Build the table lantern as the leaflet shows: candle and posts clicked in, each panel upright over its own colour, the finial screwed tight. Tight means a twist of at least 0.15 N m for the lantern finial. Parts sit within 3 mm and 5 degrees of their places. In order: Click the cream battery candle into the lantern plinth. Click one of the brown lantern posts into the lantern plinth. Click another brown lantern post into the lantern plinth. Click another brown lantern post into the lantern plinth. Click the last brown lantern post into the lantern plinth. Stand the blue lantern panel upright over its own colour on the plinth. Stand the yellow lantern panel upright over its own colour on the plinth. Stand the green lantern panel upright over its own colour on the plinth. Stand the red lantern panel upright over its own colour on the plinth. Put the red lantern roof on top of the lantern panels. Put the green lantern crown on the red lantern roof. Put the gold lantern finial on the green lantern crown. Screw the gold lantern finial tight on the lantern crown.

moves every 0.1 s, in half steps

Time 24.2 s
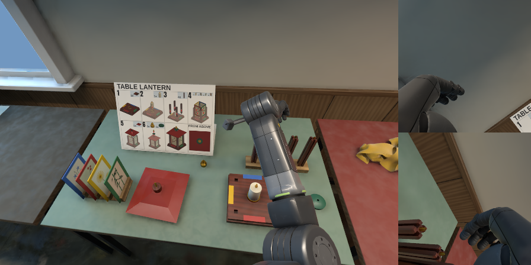C548 R558632369552585494512500599054t515512625i521581626m504581625r488582622l472584609e538607271 L390543350510587549481550415096t515512623i521394624m504394625r487393622l472396602e329570283

R504522501501500498500
R499512497
hold
hold
R498516499t500504500i500495500m500495500r500495500l500495500
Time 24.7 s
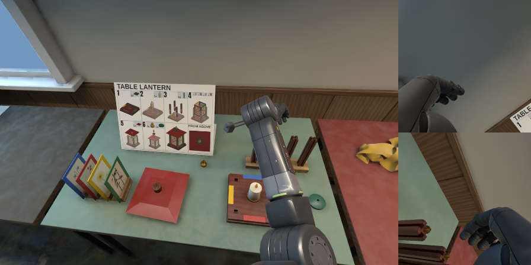C548 R559636369553585494512500599054t515512625i521581626m504581625r488582622l472584609e538609272 L390543350510587549481550415096t515512623i521394624m504394625r487393622l472396602e329570283

R498538499
R499554497t500504500i500495500m500495500r500495500l500495500
R497558497t500504500i500496500m500495500r500495500l500496500
R497554497500502500500t500504500
R497546497t500501500m499500500
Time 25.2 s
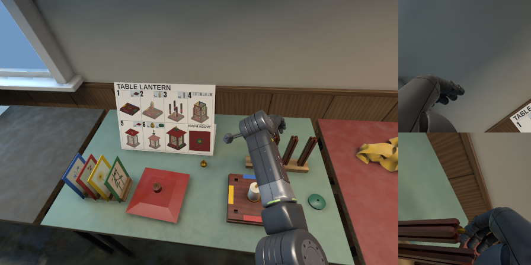C548 R559650369553585493513500599041t515518625i521574626m504574625r488575622l472577609e535613270 L390543350510587549481550415096t515512623i521394624m504394625r487393622l472396602e329570283

R497532497t500506499i499496499m500499500
R497524497t500502500i500499500
Rt500501500m500499500
R499500497
Ri500501500
hold
